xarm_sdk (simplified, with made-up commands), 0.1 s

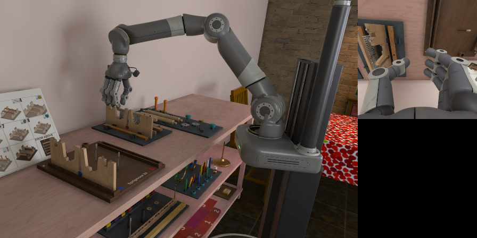R 698 -79 211, 2 3 -100, 47 88 4, 38, tips 0 -31 176, 30 30 178, 0 30 178, -30 30 178. Base. Camera 374 1137 543, 4 -95 -30, -99 -6 9
arm.set_servo_cartesian([697.7, -79.2, 211.0, 178.0, 0.1, 152.0])
arm.set_gripper_position(211)
arm.move_thumb(0.0, -31.4, 175.7)
arm.move_index(30.3, 29.8, 178.2)
arm.move_middle(0.0, 29.8, 177.7)
arm.move_ring(-30.3, 29.8, 178.2)
base.move(0.0, 0.0, 0.0)

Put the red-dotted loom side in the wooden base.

arm.set_servo_cartesian([694.9, -130.0, 207.4, 178.7, 0.2, 152.0])
arm.move_thumb(0.0, -31.1, 175.9)
arm.move_index(30.3, 30.0, 178.5)
arm.move_middle(0.0, 30.2, 177.8)
arm.move_ring(-30.3, 30.3, 178.2)
